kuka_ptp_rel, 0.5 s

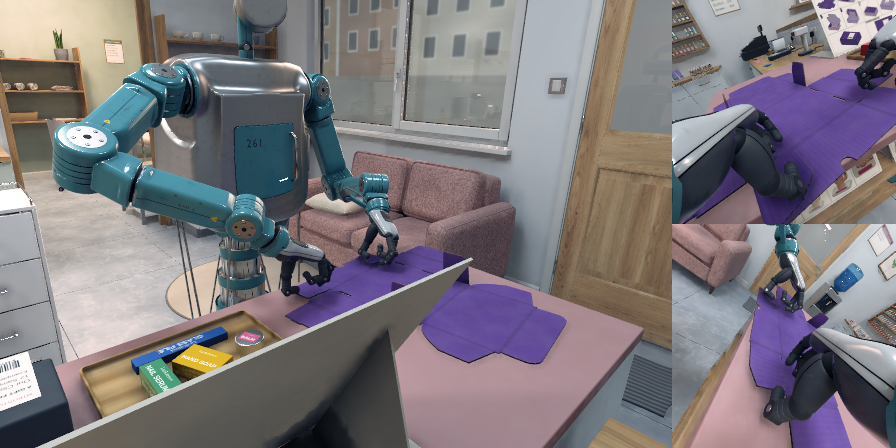R joints 65 55 -90 103 85 -28 -28, 444 -159 813, 5 12 -99, 40 91 13, 24, tips 16 20 106, 17 74 108, 6 43 74. L joints 13 16 -27 110 24 -60 28, 450 61 808, -2 -43 -90, -98 19 -6, 24, tips 18 -20 106, 17 -74 108, 6 -44 74. Torso joints 306. Base. Camera 1012 -741 1223, -62 72 -31, 76 65 2

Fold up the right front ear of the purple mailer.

R: PTP_REL {A1 -1.88, A2 -0.82, A3 0.06, A4 -2.62, A5 2.15, A6 1.30, A7 -3.90}
R: GRIP(23.7)
L: PTP_REL {A1 0.10, A2 -0.07, A3 -0.04, A4 -0.12, A5 -0.03, A6 -0.04, A7 0.00}
L: GRIP(22.8)
SET_base({forward 0.0, left -0.2, turn_left -0.05})
